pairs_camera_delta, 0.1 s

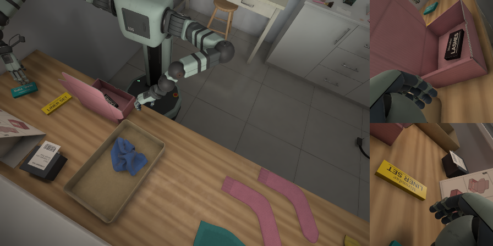R -801 -240 931, -11 44 89, 45 82 -35, 78, tips 12 -6 105, 18 84 105, 3 84 105, -11 85 102. L -194 -90 918, -12 45 89, 98 -9 17, 44, tips 12 -11 104, 18 -67 105, 3 -67 105, -10 -68 102. Base. Camera 1664, 11 -44 -89

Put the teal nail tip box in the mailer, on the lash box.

R: position x=-40 y=+14 z=+10 rotation rx=+0.1 ry=-2.6 rz=-4.3 grip=-1 thumb thumb_x=+0 thumb_y=+0 thumb_z=+0 middle middle_x=+0 middle_y=+0 middle_z=+0 ring ring_x=+0 ring_y=+0 ring_z=+0 | L: position x=+0 y=+0 z=+0 grip=+1 thumb thumb_x=+0 thumb_y=+0 thumb_z=+0 index index_x=+0 index_y=+0 index_z=+0 middle middle_x=+0 middle_y=+0 middle_z=+0 ring ring_x=+0 ring_y=+0 ring_z=+0 | base forward=+0 left=+0 turn_left=+0.0
